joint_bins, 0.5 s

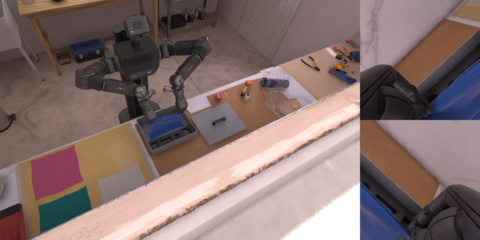R joints 127 35 -117 110 80 -61 76, 536 -94 174, 0 3 -100, 100 6 0, 0, tips 11 36 103, 18 41 105, 2 43 106, -11 38 102, -23 40 91. L joints 127 33 -119 110 79 -60 80, 536 83 165, 0 -4 -100, -100 4 0, 0, tips 13 -42 103, 18 -40 105, 3 -40 104, -11 -38 102, -24 -40 92. Torso joints 648. Base. Camera 1217 -342 1248, -47 31 -83, 45 89 7

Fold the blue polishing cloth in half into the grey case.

128 128 127 130 127 128 130 0 128 128 128 128 128 128 128 128 128 128 128 128 128 128 128 128 129 127 130 126 128 130 0 128 128 128 128 128 128 128 128 128 128 128 128 128 128 128 128 128 128 128
